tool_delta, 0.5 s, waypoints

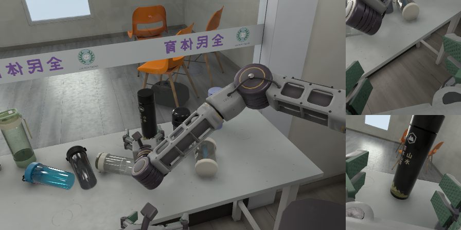R -134 620 844, -15 8 99, 99 -1 15, 103. L -53 576 427, 24 53 81, 97 -14 -19, 112. Camera 751, -2 54 84, 100 4 0

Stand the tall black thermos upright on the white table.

done
